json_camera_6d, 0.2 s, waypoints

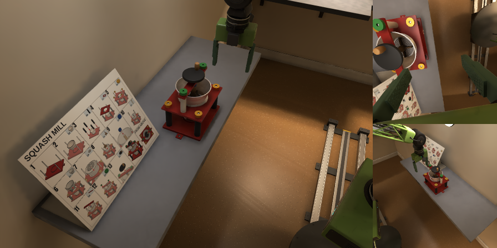R 143 -190 955, -2 69 72, 94 25 -22, 96. Base. Camera 855, 1 -70 -72
{"arm": {"position": [0.143, -0.190, 0.955], "rotation": [0.328, -0.678, 0.657, 0.944, 0.248, -0.216], "gripper": 0.096}, "base": [0.000, 0.000, 0.000]}

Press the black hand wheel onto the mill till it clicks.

{"arm": {"position": [0.171, -0.173, 0.951], "rotation": [0.328, -0.678, 0.658, 0.944, 0.245, -0.219], "gripper": 0.096}, "base": [0.000, 0.000, 0.000]}
